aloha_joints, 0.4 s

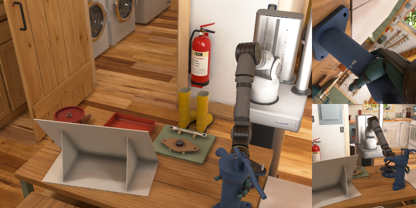R joints 15 50 19 91 -16 -31 -90, 706 16 123, 86 -44 -28, 42 90 -11, 81, tips 13 -11 103, 18 89 104, 4 90 105. Torso joints 565. Base. Camera 1649 198 1035, -77 -36 -53, -41 91 -2
[0.257, 0.879, 0.338, 1.593, -0.285, -0.543, -1.563, 1.00, 0.013, -0.011, 0.103, 0.018, 0.089, 0.104, 0.004, 0.090, 0.105, 0.565, 0.000, 0.000, 0.000]

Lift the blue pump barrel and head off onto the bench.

[0.240, 0.813, 0.330, 1.700, -0.233, -0.590, -1.587, 1.00, 0.012, -0.012, 0.103, 0.018, 0.089, 0.105, 0.004, 0.089, 0.105, 0.565, 0.000, 0.000, 0.000]
